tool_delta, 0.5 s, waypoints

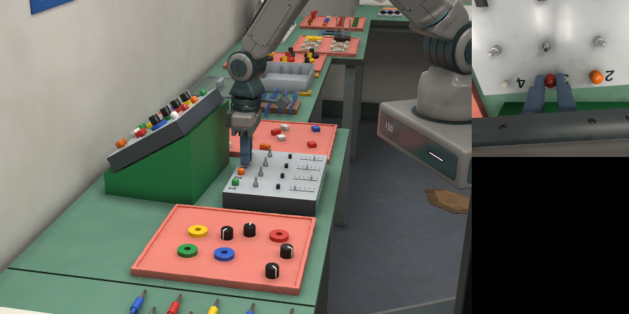R 24 584 1456, 0 100 0, -22 0 -98, 14. Base. Camera 1420, 0 37 93, 100 0 0

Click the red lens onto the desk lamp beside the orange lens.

R500500503500500500486 B500500500
